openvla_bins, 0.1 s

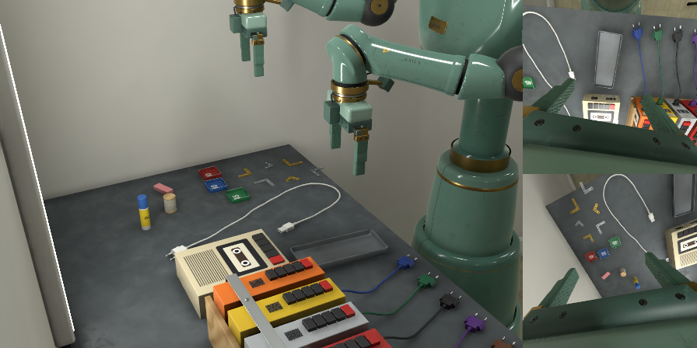R -21 -257 1361, 3 88 48, 26 45 -85, 110. L 167 -37 1152, 3 88 48, 26 45 -85, 110. Base. Camera 1548, -3 -88 -48

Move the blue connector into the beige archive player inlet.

128 128 128 128 128 128 255 128 128 128 128 128 128 255 129 124 128
